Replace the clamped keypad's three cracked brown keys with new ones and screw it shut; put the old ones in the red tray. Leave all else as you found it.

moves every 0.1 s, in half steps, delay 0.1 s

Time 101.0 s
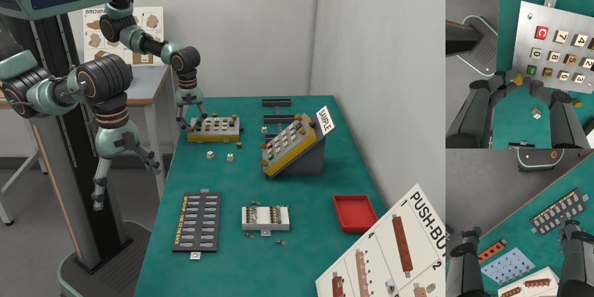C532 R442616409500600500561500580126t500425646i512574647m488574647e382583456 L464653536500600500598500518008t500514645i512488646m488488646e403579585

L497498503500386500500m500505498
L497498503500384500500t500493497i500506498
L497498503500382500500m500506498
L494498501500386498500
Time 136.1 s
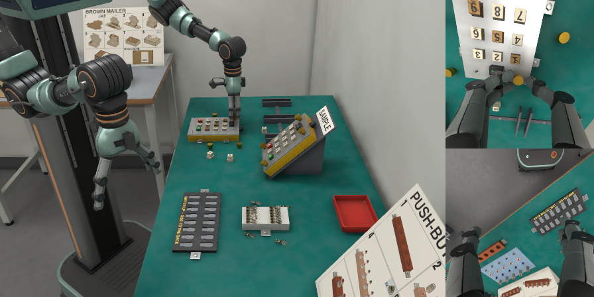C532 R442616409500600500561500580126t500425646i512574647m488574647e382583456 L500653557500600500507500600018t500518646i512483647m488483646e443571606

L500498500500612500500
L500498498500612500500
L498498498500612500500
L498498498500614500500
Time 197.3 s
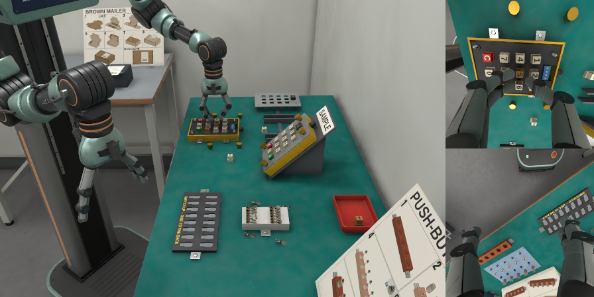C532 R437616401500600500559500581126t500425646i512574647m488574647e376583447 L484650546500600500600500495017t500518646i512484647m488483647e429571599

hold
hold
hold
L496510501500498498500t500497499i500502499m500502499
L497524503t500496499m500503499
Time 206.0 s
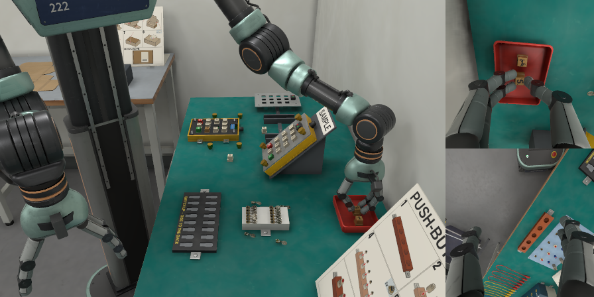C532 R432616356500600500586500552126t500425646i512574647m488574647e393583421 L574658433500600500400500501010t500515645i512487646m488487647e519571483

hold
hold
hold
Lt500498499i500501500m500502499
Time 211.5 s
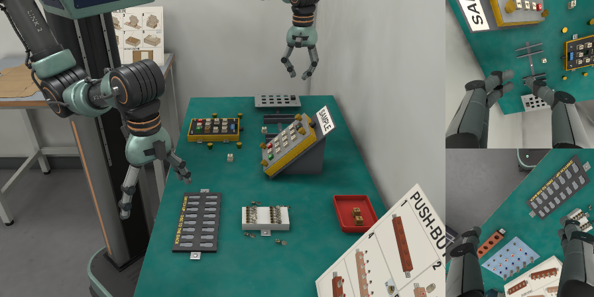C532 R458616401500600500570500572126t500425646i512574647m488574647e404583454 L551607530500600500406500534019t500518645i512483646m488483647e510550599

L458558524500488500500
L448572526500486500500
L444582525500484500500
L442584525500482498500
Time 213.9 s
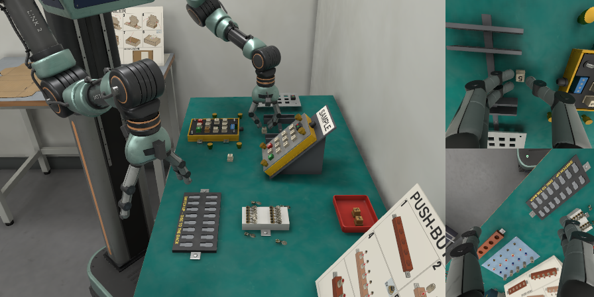C532 R458616401500600500570500572126t500425646i512574647m488574647e405582454 L527658543500600500400500503019t500518645i512483646m488483647e476571598

L498508500
L498504500
hold
hold
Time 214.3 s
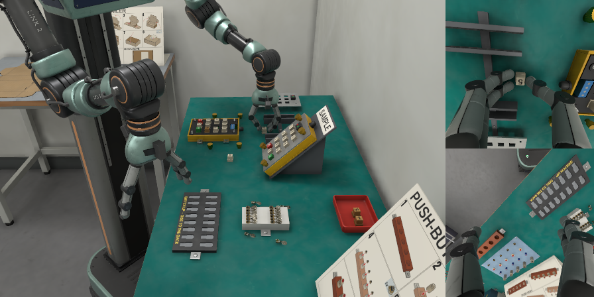C532 R458616401500600500570500572126t500425646i512574647m488574647e405582454 L527660543500600500400500503019t500518645i512483646m488483647e476572596

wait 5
Lt500495500i500505500m500505500
hold
Lt500495500m500505500
Li500505500m500506500
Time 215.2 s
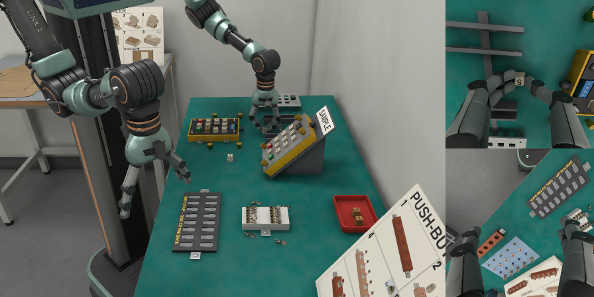C532 R458616401500600500570500572126t500425646i512574647m488574647e405582454 L527660543500600500400500503012t500515646i512486647m488486647e476572596

Lt500497499i500501499m500502499
Lt500496498i500502499m500502499
L498496500i500501499
L498492500
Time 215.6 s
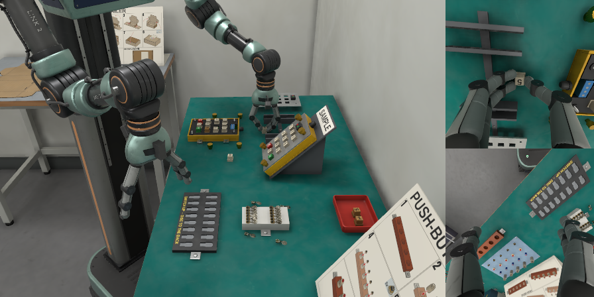C532 R458616401500600500570500572126t500425646i512574647m488574647e405583454 L527660543500600500400500503011t500515646i512487647m488487647e476572596

L498488500m500503499
L498484498
L496474499500502500500
L496460501500504500500
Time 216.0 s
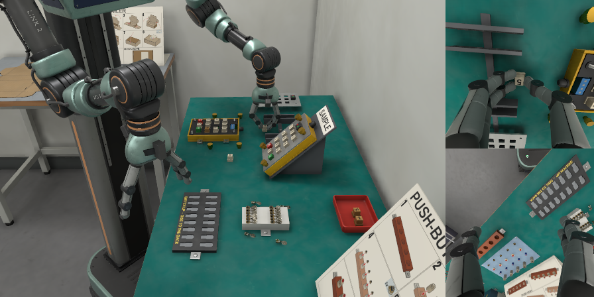C532 R458616401500600500570500572126t500425646i512574647m488574647e405583454 L527657543500600500400500504011t500514645i512486647m488486647e477570599

L494454501500510500500
L486452501500520500500
L468462503500536500500
L448480505500554500500
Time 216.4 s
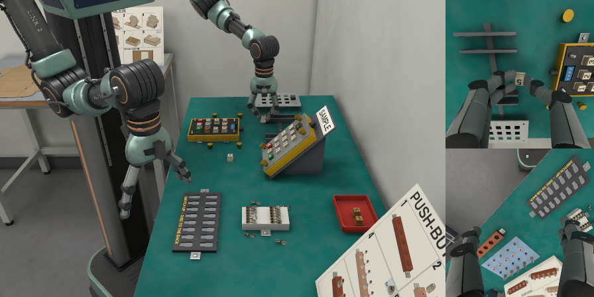C532 R458616401500600500570500572126t500425646i512574647m488574647e405583454 L525648543500600500401500515011t500514645i512486647m488486647e480566603

L428492506500572500500
R496498501 L411496507500588500500
L404498509500598500500
L397498508500604500500
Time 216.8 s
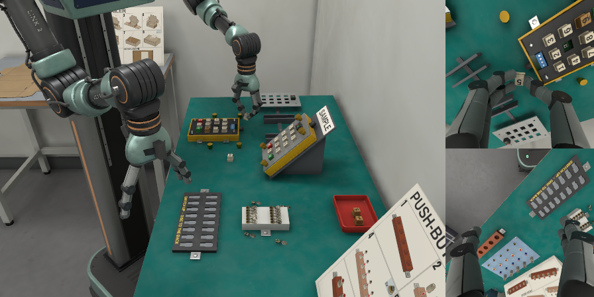C532 R458616401500600500570500572126t500425646i512574647m488574647e405583454 L509647545500600500425500566011t500514645i512486647m488486647e471563608

L404498509500598500500
L416498508502586500500
L434504507502570500500
L452510505500550502500
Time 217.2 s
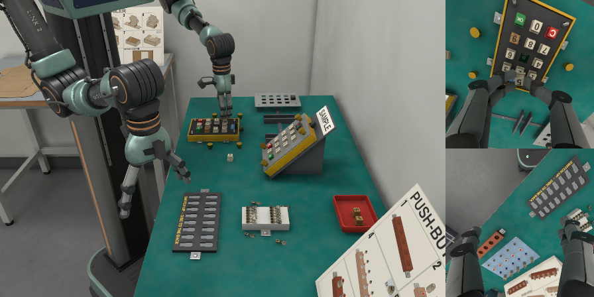C532 R458616401500600500570500572126t500425646i512574647m488574647e405582454 L490647546500600500483500599011t500514645i512486647m488486647e450562609

L472520502500532502500
L488528501500516500500
L496526501500508500500
L498512500500502500500
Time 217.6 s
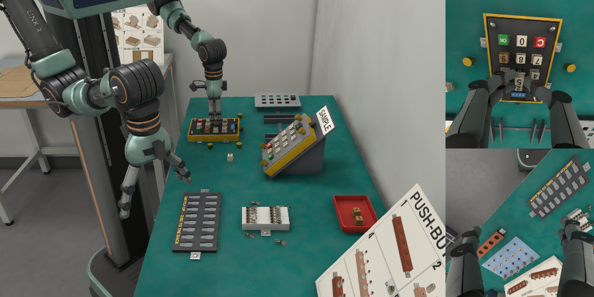C532 R458616401500600500570500572126t500425646i512574647m488574647e405582454 L485652547500600500505500600011t500514645i512486647m488486647e440563604

hold
hold
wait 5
L498504500
L498508500
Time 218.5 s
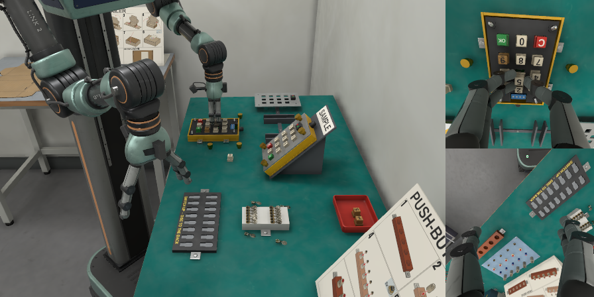C532 R458616401500600500570500572126t500425646i512574647m488574647e405582454 L485653547500600500505500600011t500514645i512486647m488486647e439563604

L498508498
L498506500
L498504500
L498504500
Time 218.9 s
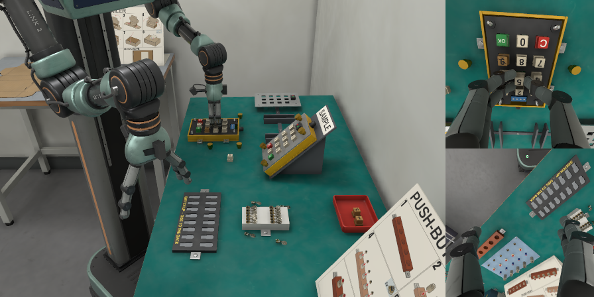C532 R458616401500600500570500572126t500425646i512574647m488574647e405582454 L484655546500600500505500600011t500514645i512486647m488486647e439564603

L498504500
hold
L498502502
hold
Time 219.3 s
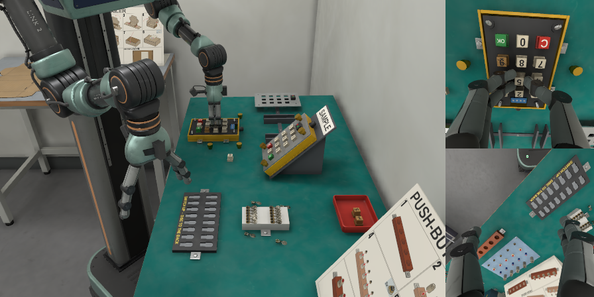C532 R458616401500600500570500572126t500425646i512574647m488574647e405582454 L484655546500600500505500600011t500514645i512486647m488486647e439564602

L498498500
L498498500
hold
Lt500499500m500502499
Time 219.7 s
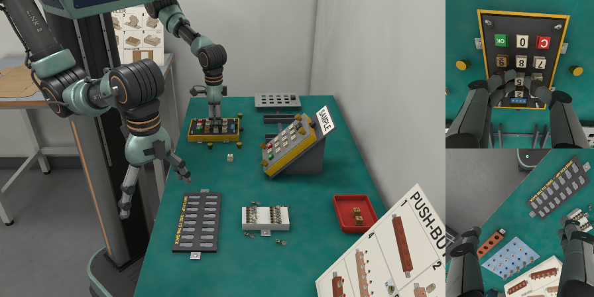C532 R458616401500600500570500572126t500425646i512574647m488574647e405582454 L484656546500600500505500600011t500514645i512486647m488487647e439564602

Lt500499500i500501500m500501500
Lt500501500i500498500m500498500
Lt500502500
Li500498500m500498500
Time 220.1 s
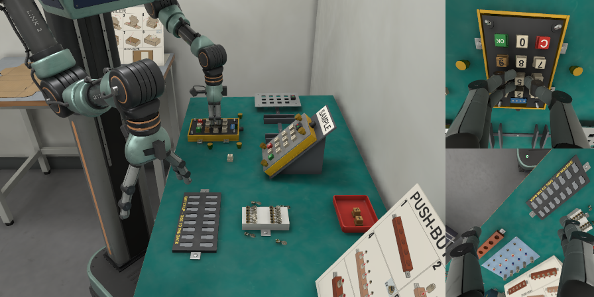C532 R458616401500600500570500572126t500425646i512574647m488574647e405582454 L484656547500600500505500600012t500515646i512486647m488486647e439564602

hold
L498498500
L498496500i500499500
L498490500m500499500
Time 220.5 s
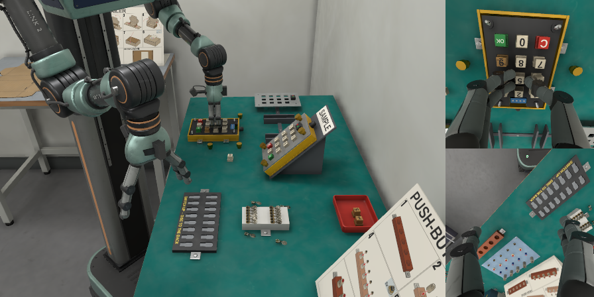C532 R458616401500600500570500572126t500425646i512574647m488574647e405582454 L484656547500600500505500600015t500517646i512485646m488485647e439564602

L498484500m500499500
L498480500500492500500
L498480500500476498500
L498482498500456498500
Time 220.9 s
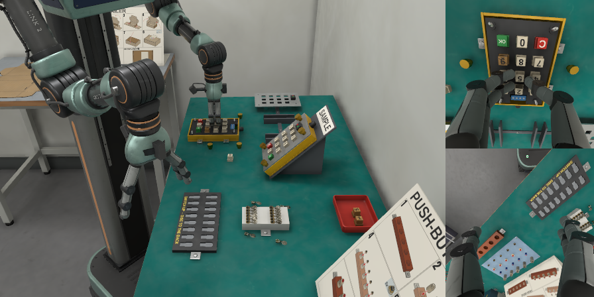C532 R458616401500600500570500572126t500425646i512574647m488574647e405582454 L484653546500600500503500600015t500517646i512484646m488484647e439563604

L493488495500434500500
L490494494500416500500
L490496492500398500500
L488498492498388500500
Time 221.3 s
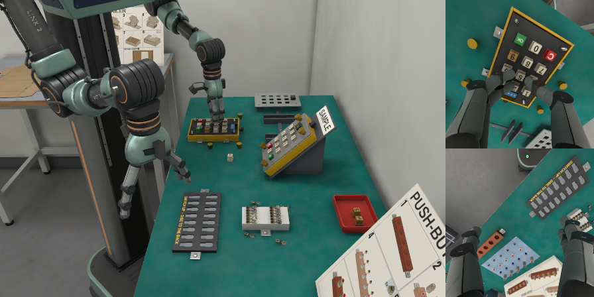C532 R458616401500600500570500572126t500425646i512574647m488574647e405582454 L483650546500600501458500591016t500517646i512484646m488484647e437563603

L488498492498386500500
L488500492500384500500
L488500490500386500500
L488498492500386500500
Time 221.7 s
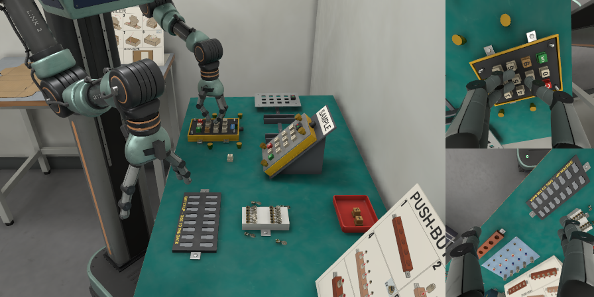C532 R458616401500600500570500572126t500425646i512574647m488574647e405582454 L481650544500600500404500528016t500517646i512484646m488484647e433563601

L490498492500386498500
L488498492500386498500
L488498492500388500500
L488500492500390500500
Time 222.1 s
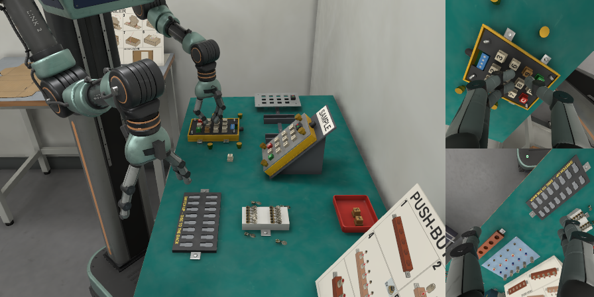C532 R458616401500600500570500572126t500425646i512574647m488574647e405582454 L479650542501600500416500446016t500517646i512484646m488484647e429564597

L490500492500394500500
L490498494500412500500
L493498495498434500500
L496500499498458500500
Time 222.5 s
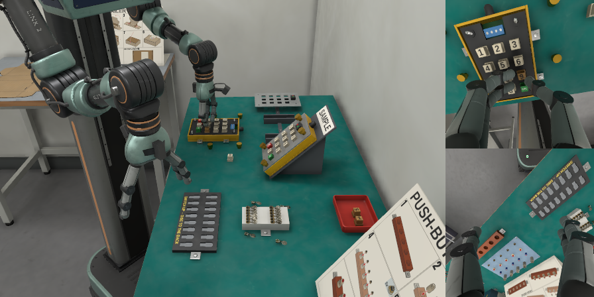C532 R458616401500600500570500572126t500425646i512574647m488574647e405582454 L477650540500600500482500402016t500517646i512484646m488484647e425564593

L498500500500480500500
hold
hold
hold
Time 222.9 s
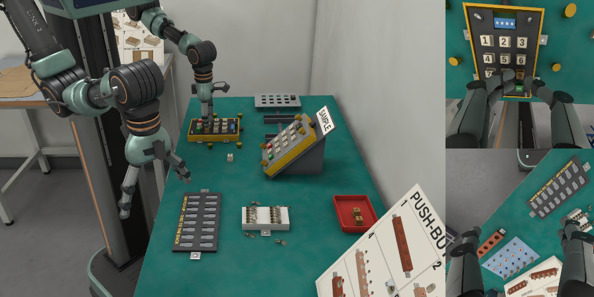C532 R458616401500600500570500572126t500425646i512574647m488574647e405582454 L477650540500600500495500400016t500517646i512484646m488484647e424564593

hold
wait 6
L498512502
L498524502
L498522500
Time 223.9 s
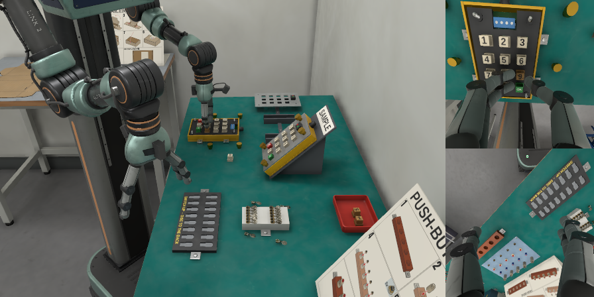C532 R458616401500600500570500572126t500425646i512574647m488574647e405582454 L477652540500600500495500400016t500517646i512484646m488484647e425565593

L500514500
L500510500
L498508500
L498506500
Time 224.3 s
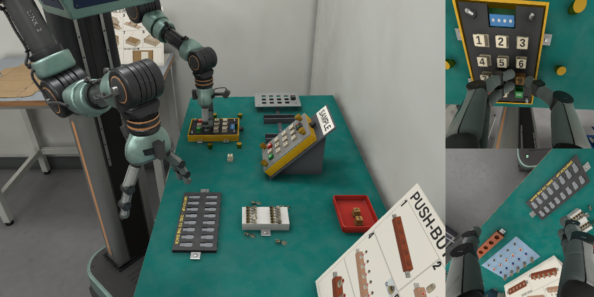C532 R458616401500600500570500572126t500425646i512574647m488574647e405582454 L477655540500600500495500400015t500517646i512484646m488484647e425566592

L498506502
hold
Li500499501
hold
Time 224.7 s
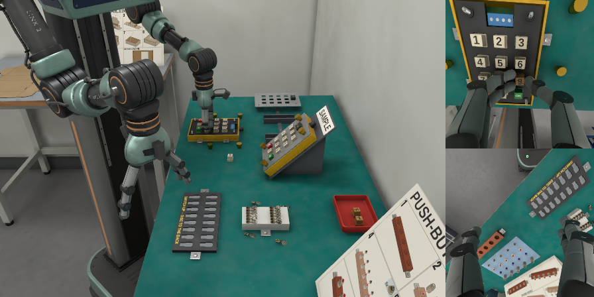C532 R458616401500600500570500572126t500425646i512574647m488574647e405582454 L477656539500600500495500400014t500517646i512486646m488486646e425566591

Li500498501
Lt500495500i500502501m500503501
Li500504501m500504501
Lt500494499i500504500m500501500
Lt500498499i500501499m500501499
Lt500496498i500502498m500503498
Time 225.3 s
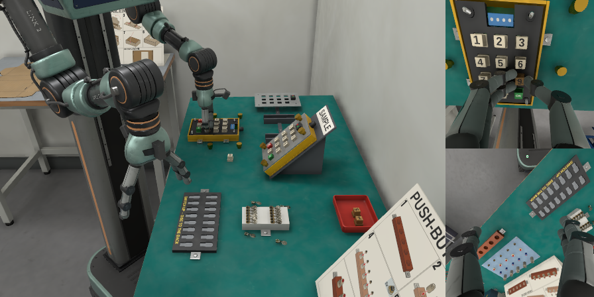C532 R458616401500600500570500572126t500425646i512574647m488574647e405582454 L477656540500600500495500400010t500515646i512487647m488487647e425566591

L498498502m500503499
L498494502
L498490502
L498486502
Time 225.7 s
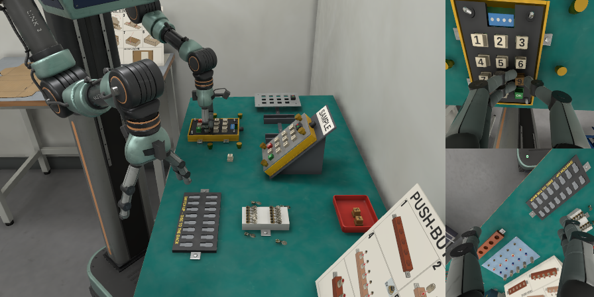C532 R458616401500600500570500572126t500425646i512574647m488574647e405583454 L477656540500600500495500400010t500514646i512487646m488487647e425566592

L498482500
L498478500
L500472500
L503466495
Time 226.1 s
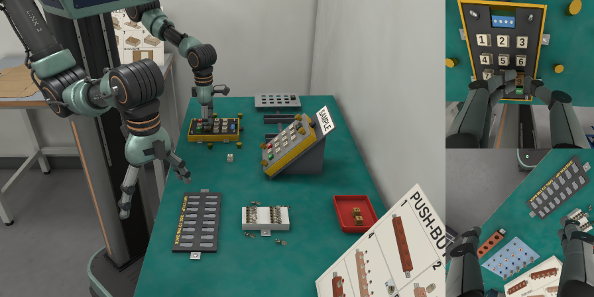C532 R458616401500600500570500572126t500425646i512574647m488574647e405582454 L477652540500600500495500400010t500514646i512487646m488487647e425565593

L511474483
L522484469
L536494449500498500500
L548498432500496500500
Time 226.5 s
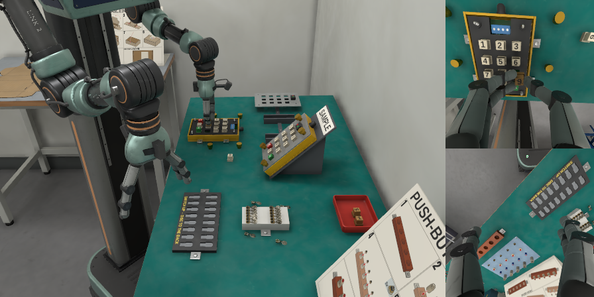C532 R458616401500600500570500572126t500425646i512574647m488574647e405582454 L479647536500600500495500400010t500514646i512487646m488487647e425567590

L556498422500496500500
L559498417500496500500
L558498420500496500500
L551498427
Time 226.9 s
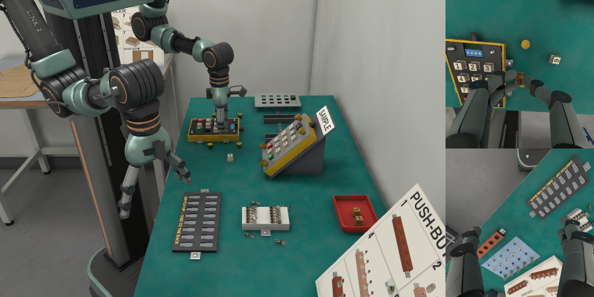C532 R458616401500600500570500572126t500425646i512574647m488574647e405582454 L491647520500600500498500400010t500514646i512487646m488487647e434579574

L542498439500498498500
L530498459500498498500
L518498478
L503498495500498500500
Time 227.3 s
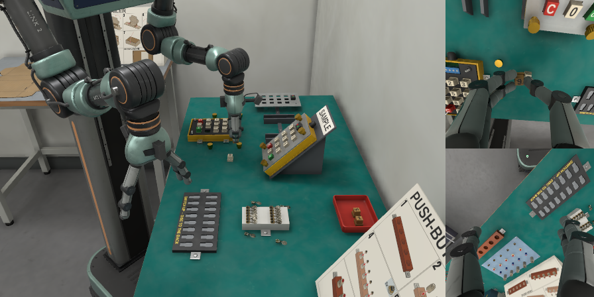C532 R458616401500600500570500572126t500425646i512574647m488574647e405583454 L502647506500600500500500400010t500514646i512487646m488487647e443585559

hold
hold
L498498500 B500500499
B503499491
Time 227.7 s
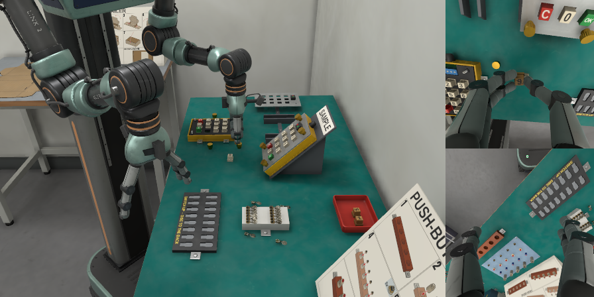C532 R458616401500600500570500572126t500425646i512574647m488574647e405583454 L502647505500600500501500400010t500514646i512487646m488487647e443585559

B508498476
B514496460
B518494447
B522492437
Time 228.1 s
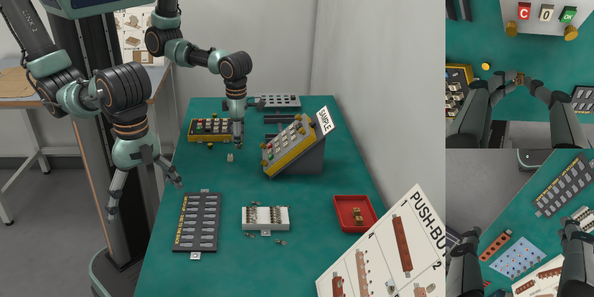C532 R452616396500600500574500567126t500425646i512574647m488574647e402582452 L502647497500600500494500400010t500514646i512487646m488487647e447585554

B523492433
L498498500 B522492434
B519493442
B516495452
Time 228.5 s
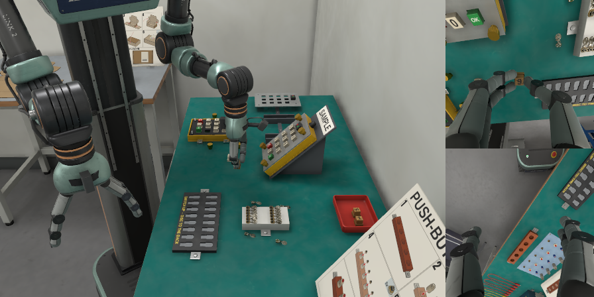C532 R428616378500600500587500549126t500425646i512574647m488574647e390583444 L499647466500600500473500404010t500514646i512487646m488487647e458585532

B511497468
B505498484
hold
hold
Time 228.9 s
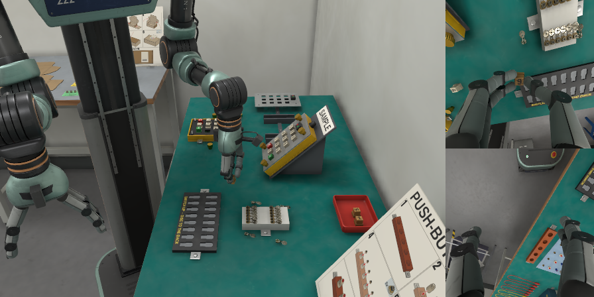C532 R418616373500600500591500542126t500425646i512574647m488574647e387583443 L496647455500600500465500406010t500514646i512487646m488487647e460585527

hold
hold
hold
hold
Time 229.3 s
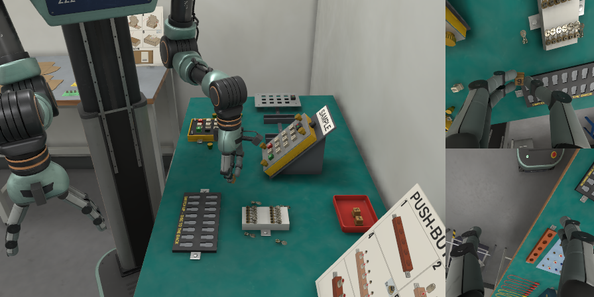C532 R418616374500600500591500542126t500425646i512574647m488574647e387583443 L496647456500600500465500406010t500514646i512487646m488487647e461585527

Li500502500m500504499
hold
hold
L522498497500510500500
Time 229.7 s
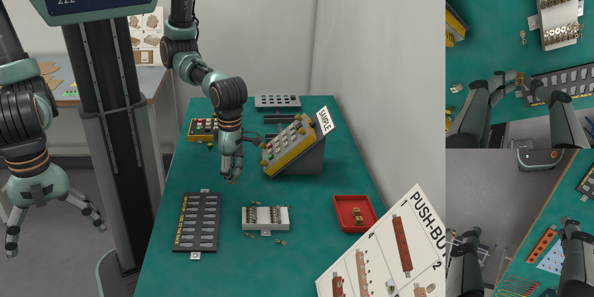C532 R418616374500600500591500542126t500425646i512574647m488574647e387583443 L496647456500600500465500406010t500514646i512487647m488487647e461585527

L547498492500522500500
L575498485500534500500
L593500484500542500500
L602498481500544500500
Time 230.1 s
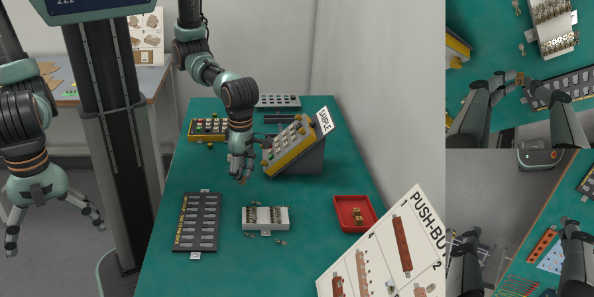C532 R418616374500600500591500542126t500425646i512574647m488574647e387583442 L506647454500600500451500413010t500514646i512487647m488487647e473586526

L606496480500546500500
L606496480500548500500
L606498480498550500500
L606496480498550500500
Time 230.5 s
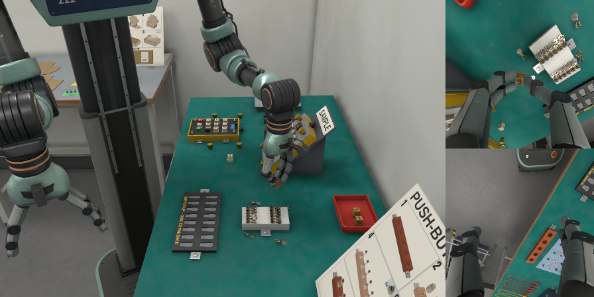C532 R418616374500600500591500542126t500425646i512574647m488574647e387583443 L532647449500600500421500438010t500514646i512487647m488487647e501583520

L606496480500548498500
L606496480500550498500
L602498481500548498500
L597496483500544498500
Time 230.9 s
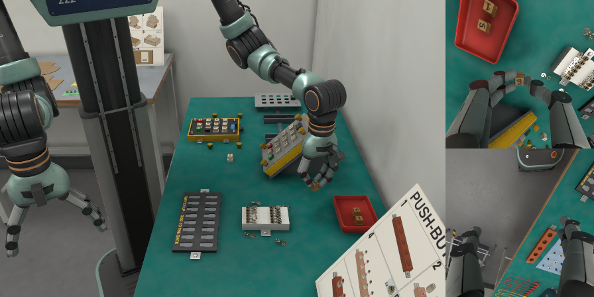C532 R419616374500600500591500542126t500425646i512574647m488574647e387583443 L552647445500600500406500467010t500514646i512487647m488487647e512579513

L588496482500542500500
L569496487500534498500
L543496492500522498500
L520496498500510498500
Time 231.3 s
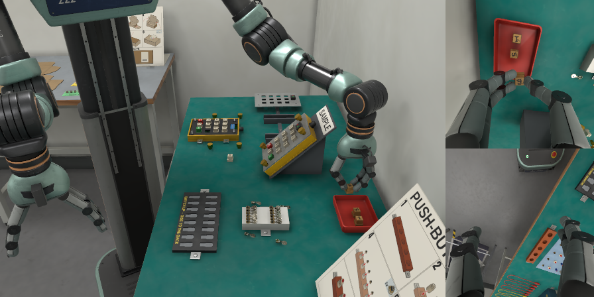C532 R419616374500600500591500542126t500425646i512574647m488574647e387583443 L572647441500600500400500496010t500514646i512487647m488487647e522572501

hold
L497498503
hold
hold
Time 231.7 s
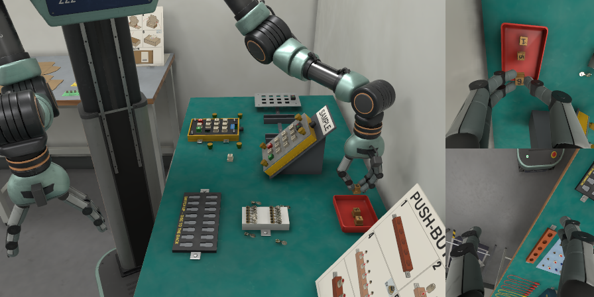C532 R418616374500600500591500542126t500425646i512574647m488574647e387583443 L575646441500600500400500501010t500514646i512487647m488487647e523571499

hold
hold
L496496501
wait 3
L494512501
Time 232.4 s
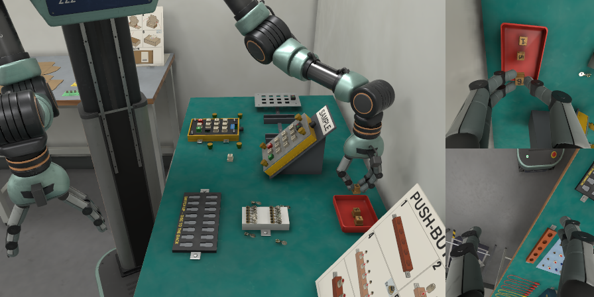C532 R419616374500600500591500542126t500425646i512574647m488574647e387583443 L574646441500600500400500501010t500514646i512487647m488487647e523571499

L493526504
L495534503500502500500
L496538501
L496534501
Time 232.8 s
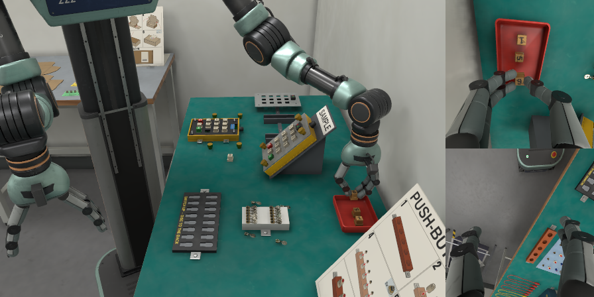C532 R419616374500600500591500542126t500425646i512574647m488574647e387583443 L574653441500600500400500501010t500514646i512487647m488487647e522571498

L496524501
L498516500
L498510500
L498504502
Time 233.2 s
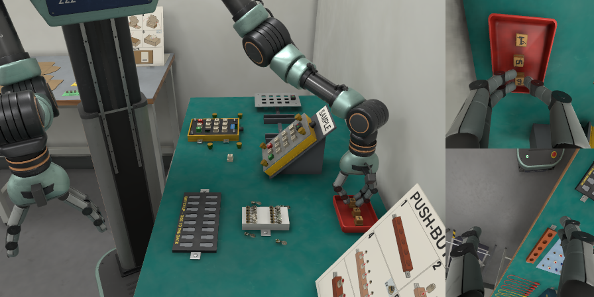C532 R419616374500600500591500542126t500425646i512574647m488574647e387583443 L574659441500600500400500502010t500514646i512487647m488487647e521571493

L498502502
hold
hold
hold
